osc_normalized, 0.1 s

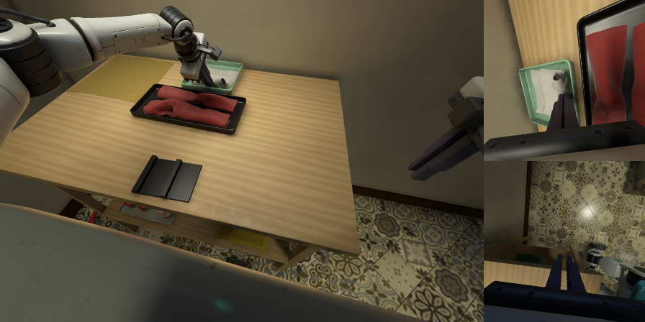R 430 -283 103, -1 0 -100, -100 -2 1, 11. L 732 297 32, 52 1 -85, -85 -1 -52, 2. Base. Head 14 54. Camera 140 18 423, 56 14 -81, 25 -97 0

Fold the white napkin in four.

[0.000, 0.000, 0.000, 0.000, 0.000, 0.000, 0.83, 0.016, -0.001, 0.011, 0.000, 0.000, 0.000, 0.68, 0.000, 0.000, 0.000, 0.000, 0.000]
